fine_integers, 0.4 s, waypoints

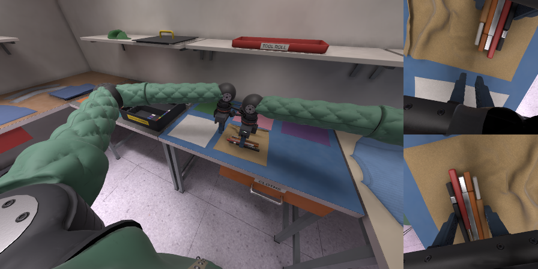R 678 48 791, 0 0 -100, 100 -4 0, 51. L 698 171 812, 0 0 -100, -100 3 0, 18. Base. Camera 140 37 1270, 69 31 -66, 41 -91 0
67762,4751,79103,22626,21792,-43,5063,69762,17073,81191,-21879,22515,-29,1835,0,0,0

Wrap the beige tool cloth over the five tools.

67581,5072,77557,22590,21832,-23,4694,67040,17674,81383,-21895,22546,31,1835,4,11,1
